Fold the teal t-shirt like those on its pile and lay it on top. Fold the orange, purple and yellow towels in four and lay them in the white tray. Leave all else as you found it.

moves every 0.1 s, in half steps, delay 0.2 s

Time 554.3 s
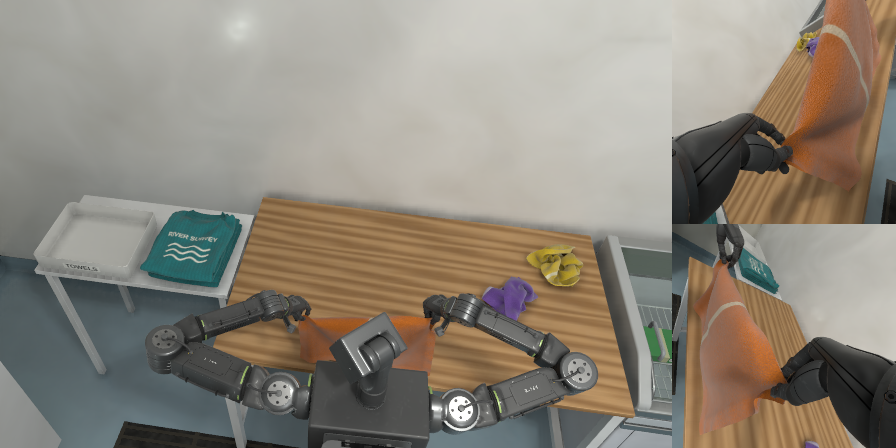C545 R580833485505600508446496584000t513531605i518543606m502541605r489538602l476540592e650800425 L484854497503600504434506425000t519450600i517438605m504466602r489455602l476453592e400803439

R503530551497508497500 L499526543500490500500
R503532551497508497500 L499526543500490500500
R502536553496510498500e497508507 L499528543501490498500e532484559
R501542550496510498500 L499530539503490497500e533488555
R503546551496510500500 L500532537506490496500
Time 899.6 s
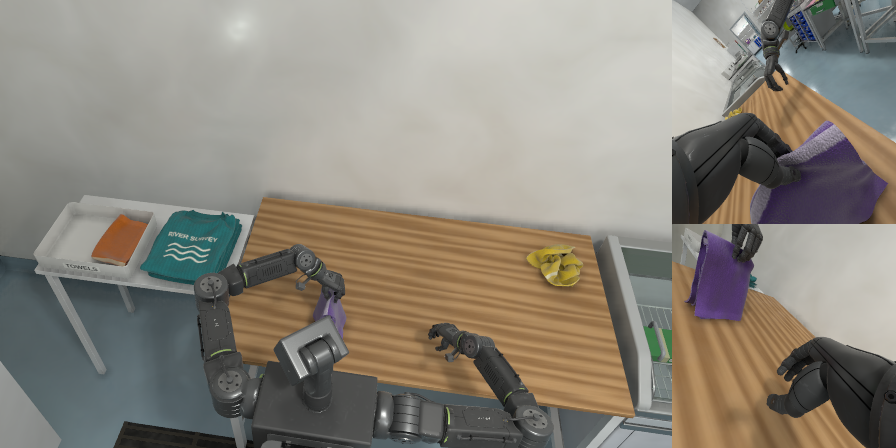C545 R591877492476596513464479591027t512520604i517559605m503559605r490560602l477561592e623820396 L511858521506600499401506515009t512478606i518456606m503456607r489460602l477460592e419813487

L497448497
L496450498499500497500
L496464498
hold
hold
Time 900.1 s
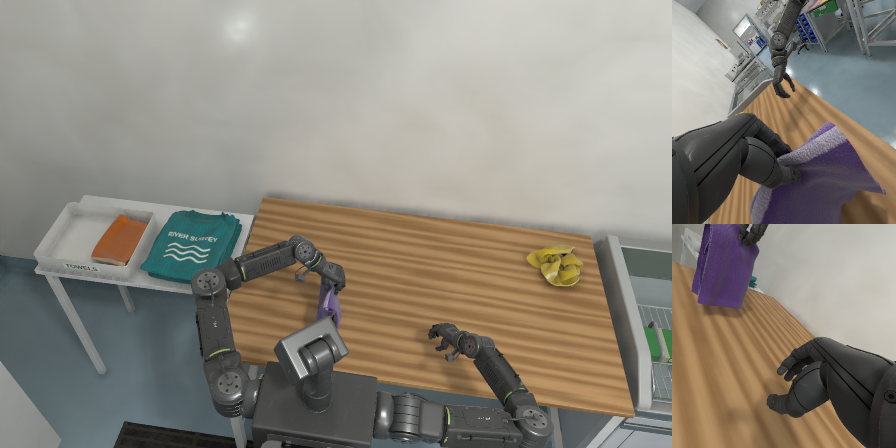C545 R591877492476596513464479591027t512520604i517559605m503559605r490560602l477561592e623820396 L511848520507600499401507514009t512478606i518456606m503456607r489460602l477460592e418807487

hold
hold
hold
hold
hold
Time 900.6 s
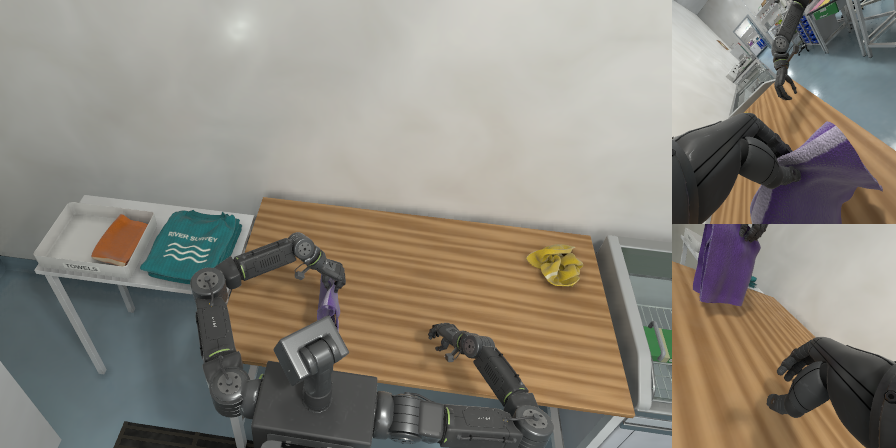C545 R591877492476596513464479591027t512520604i517559605m503559605r490560602l477561592e623820396 L511846521507600499401507514009t512478606i518456606m503456607r489460602l477460592e418806487

hold
hold
hold
hold
hold
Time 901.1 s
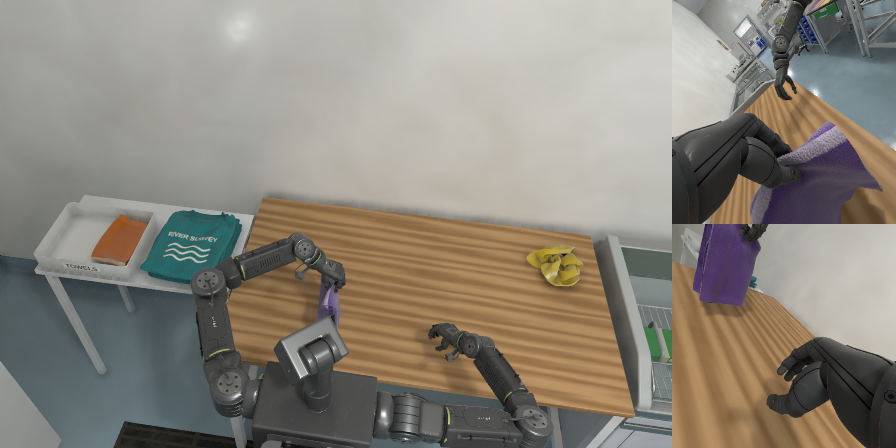C545 R591877492476596513464479591027t512520604i517559605m503559605r490560602l477561592e623820396 L511846520507600499401507514009t512478606i518456606m503456607r489460602l477460592e418806487

hold
hold
hold
hold
hold
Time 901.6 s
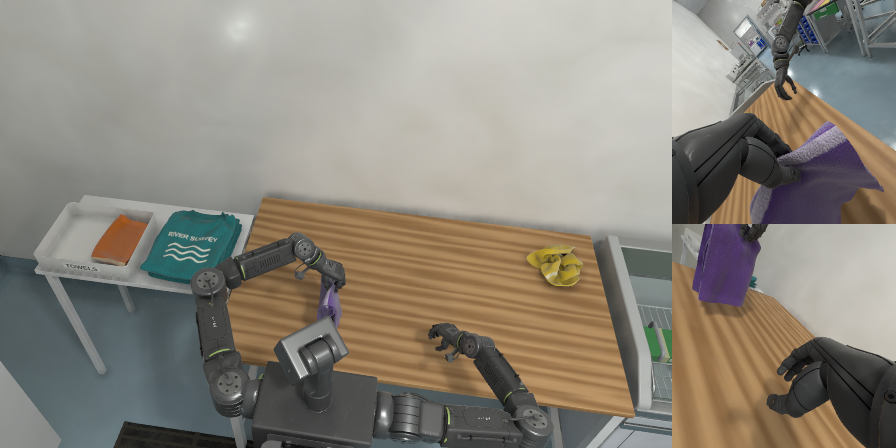C545 R591877492476596513464479591027t512520604i517559605m503559605r490560602l477561592e623820396 L511846520507600499401507514009t512478606i518456606m503456607r489460602l477460592e418807487

hold
hold
hold
hold
R492496503 L495496496
R492486503e499492502 L495486496e527474507
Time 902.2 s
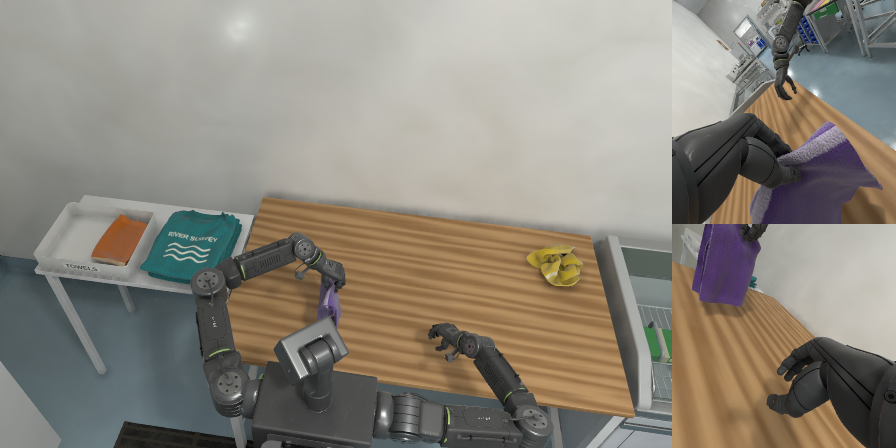C545 R591877492476596513464479591027t512520604i517559605m503559605r490560602l477561592e623820396 L511846520507600499401507514009t512478606i518456606m503456607r489460602l477460592e418807487

R493472501e499476502 L496472498e527460507
R491458501e500462500 L496458498e529448508
R491446501e500454500 L496446498e529444508
R491444501e500452500 L496444498e529442508
R493444501e500452500 L496444498e529442508
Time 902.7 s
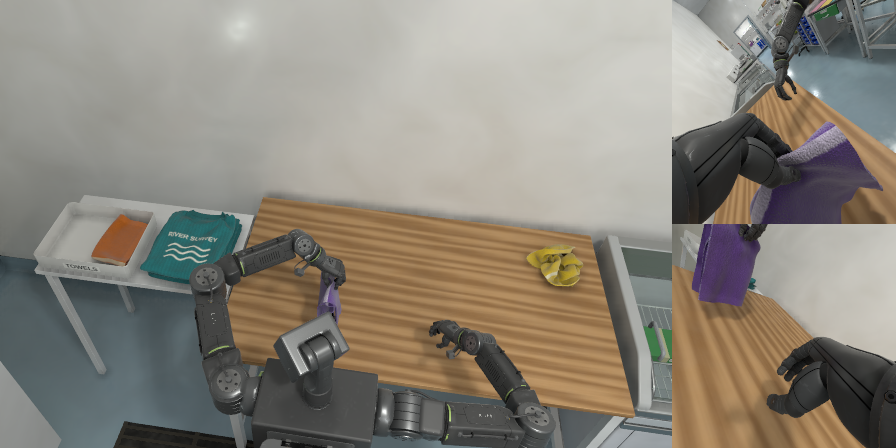C545 R591872492476596513464479591027t512520604i517559605m503559605r490560602l477561592e623817396 L510841520507600499401507514009t512478606i518456606m503456607r489460602l477460592e418802487

R491450501e500456500 L496450498e530446510
R491450501e500454500 L496452498e530446510
R491450501e500452500 L496450498e530444510
R493446501e500450500 L496446498e531440509
R493450501e500456500 L496450498e531444509
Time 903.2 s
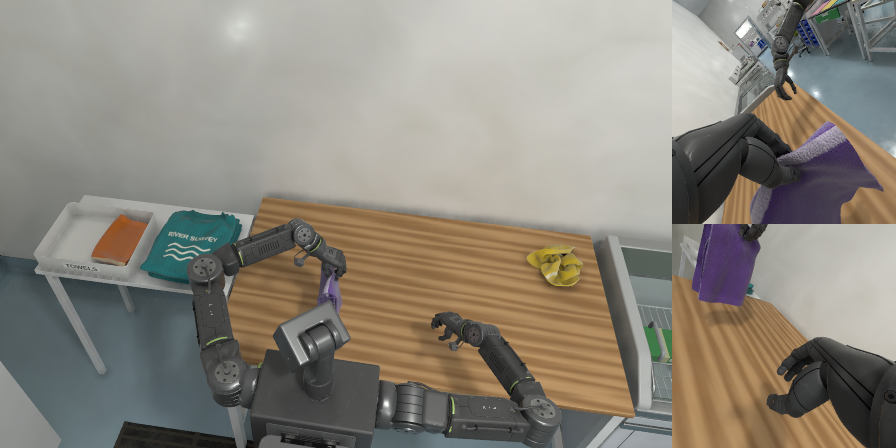C545 R591861492476596513464479591027t512520604i517559605m503559605r490560602l477561592e623806396 L510830520507600499401507514009t512478606i518456606m503456607r489460602l477460592e418792487

R493456501e500460500 L496456498e531448509
R491460501e499464502 L496460498e531452509
R490462502e499464502 L496462498e531454509
R490462502e499466502 L497462497e532454511
R490456502e499460502 L497458497e531450509
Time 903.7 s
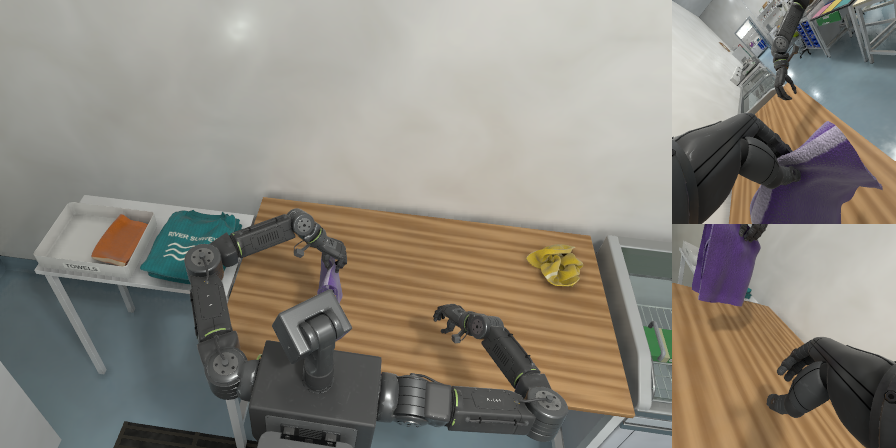C545 R591851492476596513464479591027t512520604i517559605m503559605r490560602l477561592e623796396 L510820520507600499401507514009t512478606i518456606m503456607r489460602l477460592e418782487

R493454501e500458500 L497454497e531448509
R491458501e500460500 L496458498e531450509
R491458501e500462500 L496458498e532452511
R491454501e500458500 L496456498e530448510
R493452501e500454500 L496452498e532444511
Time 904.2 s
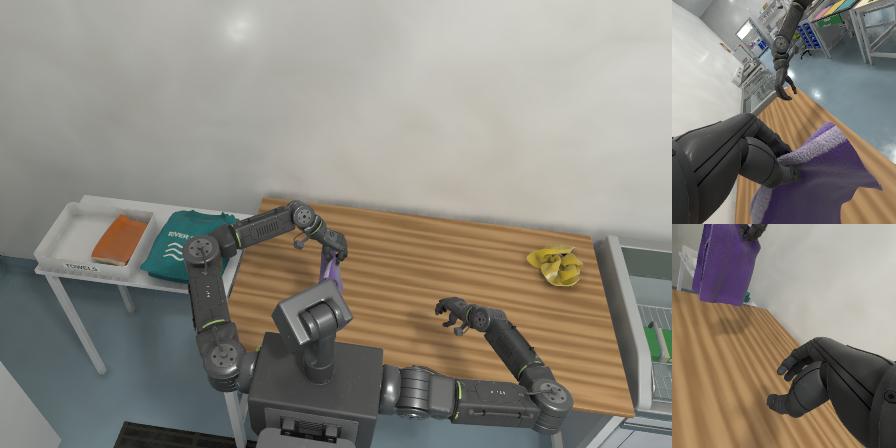C545 R591843492476596513464479591027t512520604i517559605m503559605r490560602l477561592e623788396 L511811520507600499401507514009t512478606i518456606m503456607r489460602l477460592e418773487

R491448501498500499500e500452500 L496448498e533440509
R490452502e499456502 L496452498e533444509
R490454502e499458502 L496454498e533446509
R491462501e497462501 L496462498e533450509
R491472501e497470501 L496472498e532460507
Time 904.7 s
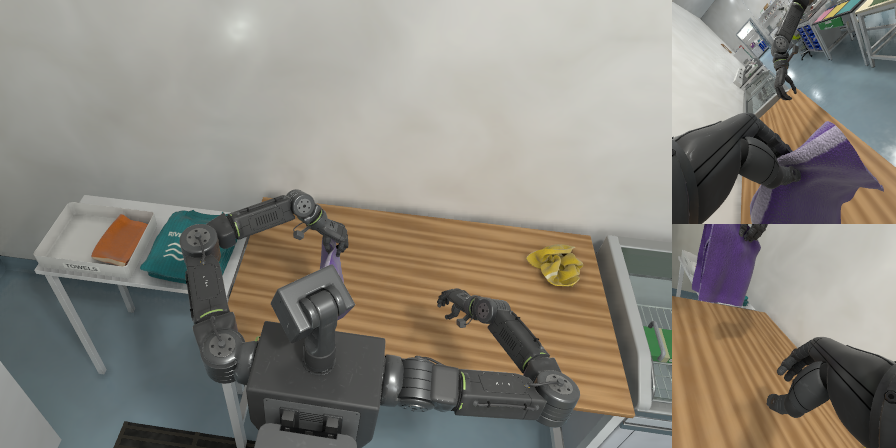C545 R591833492476596513464479591027t512520604i517559605m503559605r490560602l477561592e623778396 L511801520507600499401507514009t512478606i518456606m503456607r489460602l477460592e418763487

R491486501
hold
hold
hold
hold
B500501500
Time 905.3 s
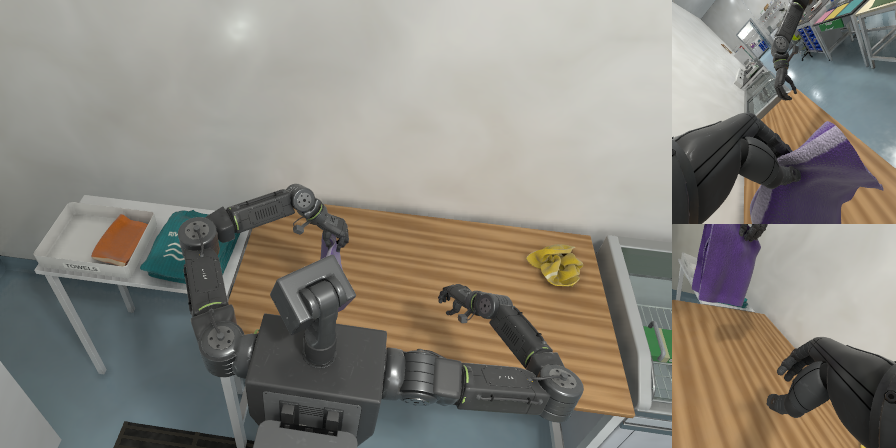C545 R591828492476596513464479591027t512520604i517559605m503559605r490560602l477561592e623772397 L511797520507600499401507514009t512478606i518456606m503456607r489460602l477460592e418757487

B499505498
B497512495
B495520492
B494528489
B493536486
